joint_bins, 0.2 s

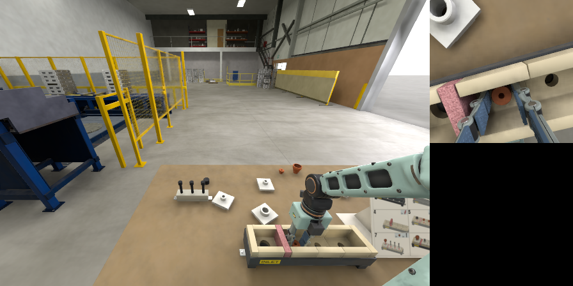R joints -89 -21 -113 133 -28 43 -3, 315 -169 75, 0 1 -100, -1 -100 -1, 40. Torso joints 336. Base. Camera 11 135 652, 89 0 -46, 0 -100 0

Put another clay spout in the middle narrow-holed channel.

150 138 149 122 145 140 112 74 128 128 128 128
